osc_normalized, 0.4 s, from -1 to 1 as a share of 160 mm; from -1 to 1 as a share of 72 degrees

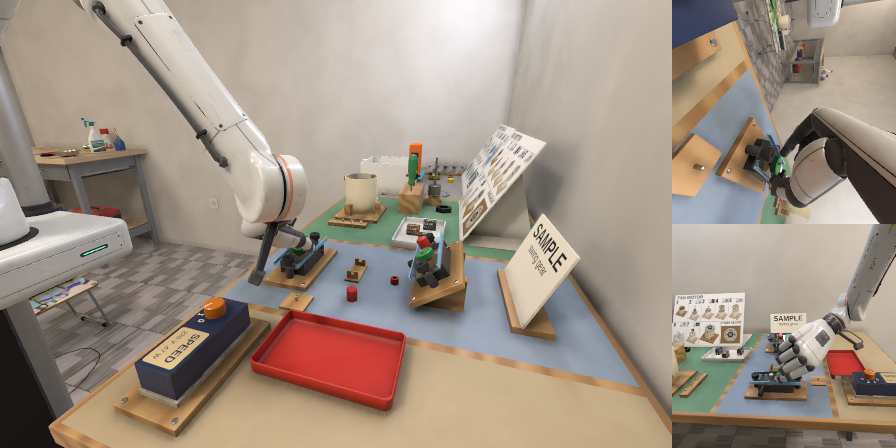R 500 323 69, 20 75 -63, -97 24 -2, 23, tips 21 35 176, 22 98 178, 9 62 105, -14 57 94, -30 56 85. Base. Camera 799 -226 340, -33 88 -34, 94 34 -3

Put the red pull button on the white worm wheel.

[0.113, -0.121, 0.203, 0.000, 0.007, -0.054, 0.63, -0.001, 0.005, 0.003, -0.005, 0.000, 0.000, 0.000, 0.000, 0.000, 0.000, 0.000, 0.000, 0.000, 0.000, 0.000, 0.000, 0.000, 0.000]
